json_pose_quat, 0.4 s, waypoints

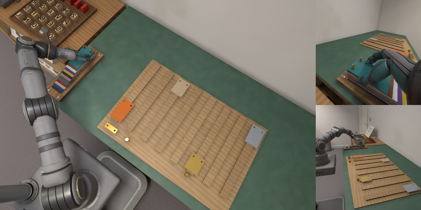R 493 379 918, 63 1 -77, 13 -99 10, 49, tips 13 8 105, 18 65 105, 3 74 105. Base. Camera 246 -186 1702, 30 17 -94, 58 -81 4
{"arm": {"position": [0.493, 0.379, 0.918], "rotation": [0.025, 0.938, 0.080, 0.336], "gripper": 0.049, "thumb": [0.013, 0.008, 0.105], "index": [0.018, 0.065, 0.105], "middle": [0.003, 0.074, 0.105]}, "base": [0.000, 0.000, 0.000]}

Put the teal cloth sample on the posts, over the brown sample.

{"arm": {"gripper": 0.055, "thumb": [0.013, 0.005, 0.105], "index": [0.018, 0.068, 0.105], "middle": [0.003, 0.077, 0.105]}}
